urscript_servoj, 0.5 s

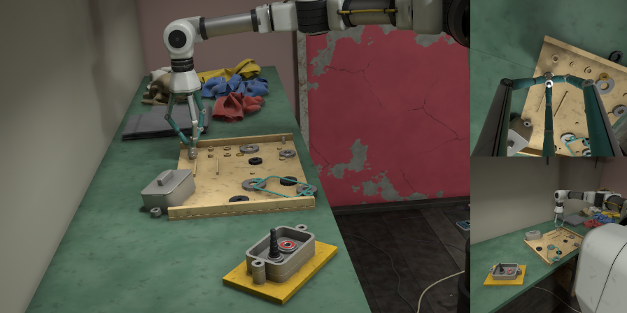R joints 91 41 -93 41 -88 85 6, 711 -394 60, 0 0 -100, -100 9 0, 14, tips 0 -12 199, 12 7 199, -12 7 199. Torso joints 314. Base. Camera 443 1108 608, 9 -93 -37, -99 -7 -8
servoj([1.5843, 0.7075, -1.6174, 0.7213, -1.5436, 1.4844, 0.1035])
rq_move(235)
set_thumb([0.000, -0.012, 0.199])
set_index([0.012, 0.007, 0.199])
set_middle([-0.012, 0.007, 0.199])
set_torso([0.314])
set_base([0.000, 0.000, 0.0000])

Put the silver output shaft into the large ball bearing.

servoj([1.6390, 0.7679, -1.6130, 1.0179, -1.5560, 1.5343, 0.3397])
rq_move(255)
set_thumb([0.000, -0.002, 0.195])
set_index([-0.001, -0.001, 0.194])
set_middle([0.002, -0.001, 0.194])
set_base([0.000, 0.000, -0.0001])
